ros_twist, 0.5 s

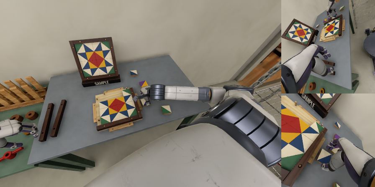R 429 -296 840, 0 0 -100, 96 -26 0, 61, tips 15 9 125, 24 85 125, 6 85 126, -10 40 66, -21 39 59. L 479 270 961, 0 1 -100, -26 97 1, 38, tips 15 -20 125, 24 -74 125, 6 -73 125, -10 -40 66, -21 -39 59. Base. Head -35 52. Camera 111 -42 1433, 50 -35 -79, -57 -82 0

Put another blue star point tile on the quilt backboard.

right_twist: {linear: {x: 0.000, y: 0.000, z: -0.040}, angular: {x: 0.00, y: 0.00, z: 0.00}}
right_gripper: {position: 0.052}
right_thumb: {thumb_x: 0.000, thumb_y: 0.008, thumb_z: 0.000}
right_index: {index_x: 0.000, index_y: -0.011, index_z: 0.000}
right_middle: {middle_x: 0.000, middle_y: -0.011, middle_z: 0.000}
right_ring: {ring_x: 0.000, ring_y: 0.000, ring_z: 0.000}
right_little: {little_x: 0.000, little_y: 0.000, little_z: 0.000}
left_twist: {linear: {x: 0.000, y: 0.000, z: 0.000}, angular: {x: 0.00, y: 0.00, z: 0.00}}
left_gripper: {position: 0.038}
left_thumb: {thumb_x: 0.000, thumb_y: 0.000, thumb_z: 0.000}
left_index: {index_x: 0.000, index_y: 0.000, index_z: 0.000}
left_middle: {middle_x: 0.000, middle_y: 0.000, middle_z: 0.000}
left_ring: {ring_x: 0.000, ring_y: 0.000, ring_z: 0.000}
left_little: {little_x: 0.000, little_y: 0.000, little_z: 0.000}
cmd_vel: {linear: {x: 0.000, y: 0.000}, angular: {z: 0.000}}
head: {pan: 0.00, tilt: 0.00}
